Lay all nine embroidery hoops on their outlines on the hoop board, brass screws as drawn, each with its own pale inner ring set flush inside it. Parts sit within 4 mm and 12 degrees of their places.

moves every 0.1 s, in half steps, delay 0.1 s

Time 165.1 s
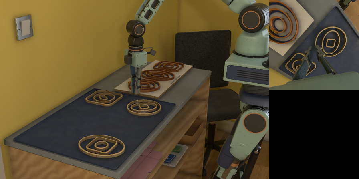C522 R502658630500600499555499416013e557523652

R497522493
R499512498
hold
hold
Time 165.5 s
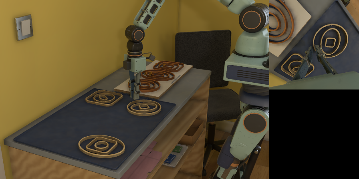C522 R502661629500600499555499416013e555525652

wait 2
R502508499
R503516501
R503518501
R500516500
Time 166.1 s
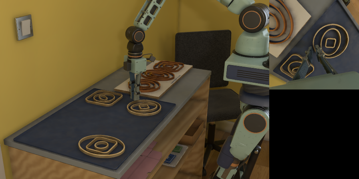C522 R502663629500600499555499416013e554526652

R500512500
R500508500
R500504500
hold
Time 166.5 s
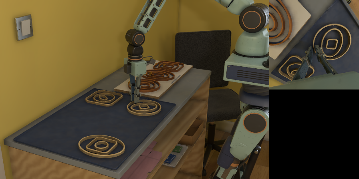C522 R502666629500600499555499416013e553527652

R500500500500500500487
hold
hold
hold
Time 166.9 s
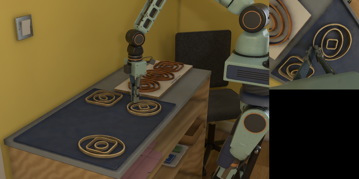C522 R502666629500600499555499416005e553527652

hold
hold
R500488500
R499474503
R498452511500496500500
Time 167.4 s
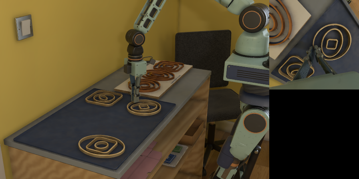C522 R502664629500600499555500416005e554526652

R498442529500490500500
R496448562500482500500
R494466590500476500500
R491482606500472500500
